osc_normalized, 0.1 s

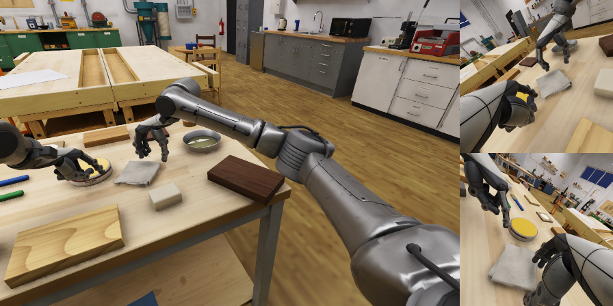R 795 -111 58, -3 10 -99, 74 67 4, 56, tips 12 10 134, 25 84 136, 6 81 135, -11 82 131. L 711 75 61, -6 -12 -99, -89 45 0, 0, tips 27 -85 102, 31 -119 132, 5 -44 70, -11 -40 64. Camera 137 -41 447, 75 -39 -53, -46 -89 0

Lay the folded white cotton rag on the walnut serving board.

[-0.008, 0.008, -0.008, -0.001, -0.014, 0.037, 0.16, 0.003, 0.019, 0.001, 0.000, -0.023, 0.000, 0.000, 0.000, 0.000, 0.000, -0.009, 0.000, 0.000, 0.000, 0.000, 0.000, 0.000, 0.000, 1.00, 0.000, 0.000, 0.000, 0.000, 0.000, 0.000, 0.000, 0.000, 0.000, 0.000, 0.000, 0.000]
